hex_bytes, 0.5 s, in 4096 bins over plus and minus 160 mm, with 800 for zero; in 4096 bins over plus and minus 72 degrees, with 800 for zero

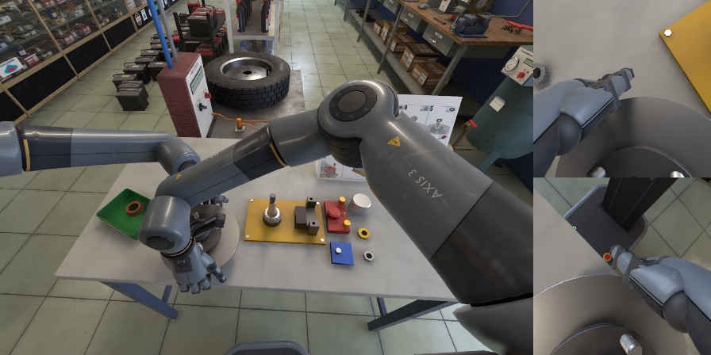R -161 558 218, -6 81 58, 8 59 -81, 0, tips 67 95 79, 27 80 105, 6 85 111, -16 79 105. L -171 561 327, 6 82 -56, 7 -57 -82, 0, tips 67 -95 79, 27 -81 105, 6 -84 111, -16 -79 105. Head -2 49. Camera 1481, 0 75 66, 100 0 0

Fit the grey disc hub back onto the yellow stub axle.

7F96665C18047FE7FDFFF80080080080080C8008008008008008008008059885B2800800800FFF80080080080080080080080080080180F806800800
